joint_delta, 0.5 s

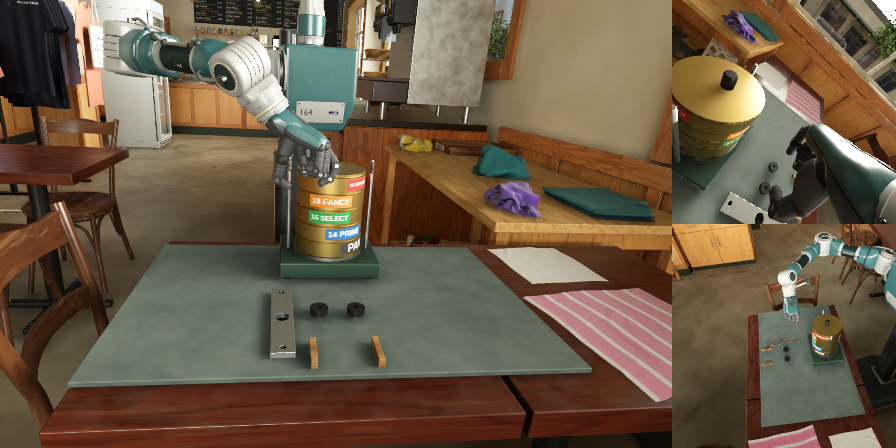R joints 97 50 -99 90 122 -59 -50, 556 -120 224, 0 1 -100, 15 99 1, 30, tips 16 15 114, 16 76 109, 6 43 73, -10 40 65, -22 39 59. Torso joints 664. Base. Camera 1266 -282 412, -90 28 -33, 28 96 6

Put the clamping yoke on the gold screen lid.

R413415527252531443326502t500500493i500502500m500500501r499500501l500500500 T499
